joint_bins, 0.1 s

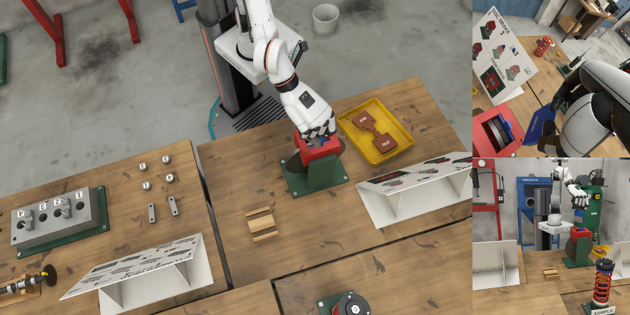R joints 31 12 83 8 66 -64, 641 -233 441, 1 1 -100, 100 10 1, 8, tips 24 45 154, 26 84 157, 9 64 89, -14 61 79, -31 59 72. Torso joints 511. Camera 1025 -675 1440, -42 18 -89, 63 76 -14

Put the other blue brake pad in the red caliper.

129 130 127 131 142 100 0 128 128 128 128 128 128 128 128 128 128 128 128 128 128 128 128
